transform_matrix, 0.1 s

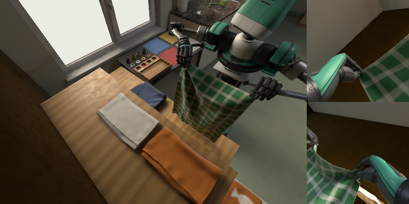R 558 -118 491, 74 52 -42, 35 24 91, 0, tips 16 52 123, 22 63 126, 3 45 125, -13 47 121, -28 49 109. L 567 188 514, 100 -7 0, 2 22 -98, 0, tips 13 -49 122, 22 -52 126, 2 -51 127, -12 -47 122, -28 -49 109. Base. Camera 1048 151 949, -39 -43 -81, -68 73 -6
right matrix: -0.577 0.346 0.739 0.558 0.817 0.241 0.524 -0.118 0.003 0.907 -0.422 0.491; gripper: 0.000; thumb: 0.016 0.052 0.123; index: 0.022 0.063 0.126; middle: 0.003 0.045 0.125; ring: -0.013 0.047 0.121; little: -0.028 0.049 0.109
left matrix: -0.068 0.019 0.998 0.567 -0.974 0.216 -0.070 0.188 -0.217 -0.976 0.004 0.514; gripper: 0.000; thumb: 0.013 -0.049 0.122; index: 0.022 -0.052 0.126; middle: 0.002 -0.051 0.127; ring: -0.012 -0.047 0.122; little: -0.028 -0.049 0.109
base: 0.000 0.000 0.000

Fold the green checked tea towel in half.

right matrix: -0.577 0.346 0.739 0.558 0.816 0.241 0.525 -0.118 0.003 0.907 -0.422 0.491; thumb: 0.018 0.067 0.116; index: 0.020 0.049 0.121; middle: 0.005 0.040 0.122; ring: -0.013 0.047 0.122
left matrix: -0.067 0.019 0.998 0.566 -0.974 0.216 -0.070 0.188 -0.217 -0.976 0.004 0.514; thumb: 0.017 -0.062 0.116; index: 0.020 -0.037 0.120; middle: 0.005 -0.041 0.122; little: -0.028 -0.050 0.109
